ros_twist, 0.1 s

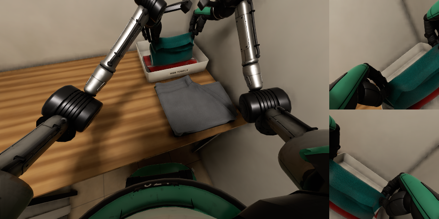R 707 -216 171, 21 13 -97, 94 23 23, 0, tips 17 45 121, 18 60 126, 4 59 125, -12 53 121, -28 54 109. L 672 -38 170, 24 -5 -97, -97 -7 -23, 2, tips 18 -43 123, 20 -61 127, 5 -58 126, -13 -51 122, -28 -54 109. Base. Head -7 49. Camera 151 -9 432, 51 -8 -86, -12 -99 2

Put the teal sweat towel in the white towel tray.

right_twist: {linear: {x: -0.007, y: -0.002, z: -0.031}, angular: {x: -0.01, y: 0.03, z: 0.00}}
right_gripper: {position: 0.000}
right_thumb: {thumb_x: 0.000, thumb_y: 0.000, thumb_z: 0.000}
right_index: {index_x: 0.000, index_y: 0.000, index_z: 0.000}
right_middle: {middle_x: 0.000, middle_y: 0.000, middle_z: 0.000}
right_ring: {ring_x: 0.000, ring_y: 0.000, ring_z: 0.000}
right_little: {little_x: 0.000, little_y: 0.000, little_z: 0.000}
left_twist: {linear: {x: -0.008, y: -0.003, z: -0.033}, angular: {x: -0.04, y: 0.07, z: 0.00}}
left_gripper: {position: 0.000}
left_thumb: {thumb_x: 0.000, thumb_y: 0.000, thumb_z: 0.000}
left_index: {index_x: 0.000, index_y: 0.000, index_z: 0.000}
left_middle: {middle_x: 0.000, middle_y: 0.000, middle_z: 0.000}
left_ring: {ring_x: 0.000, ring_y: 0.000, ring_z: 0.000}
left_little: {little_x: 0.000, little_y: 0.000, little_z: 0.000}
cmd_vel: {linear: {x: 0.000, y: 0.000}, angular: {z: 0.00}}
head: {pan: 0.00, tilt: 0.00}
